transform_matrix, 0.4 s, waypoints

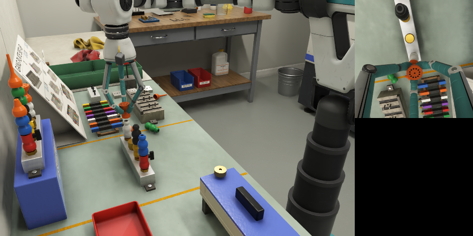R 544 -290 133, 0 0 -100, 66 -75 0, 8, tips 0 -10 199, 9 6 199, -9 6 199. Base. Camera 796 452 510, -44 -77 -47, -87 50 -1
matrix: 0.752 0.659 0.000 0.544 0.659 -0.752 -0.002 -0.290 -0.001 0.001 -1.000 0.133; gripper: 0.008; thumb: 0.000 -0.010 0.199; index: 0.009 0.006 0.199; middle: -0.009 0.006 0.199
base: 0.000 0.000 0.000

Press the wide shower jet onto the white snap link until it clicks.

matrix: 0.752 0.658 0.032 0.545 0.659 -0.752 -0.030 -0.289 0.005 0.044 -0.999 0.120; gripper: 0.012; thumb: 0.000 0.005 0.194; index: -0.014 -0.007 0.188; middle: 0.015 -0.008 0.187
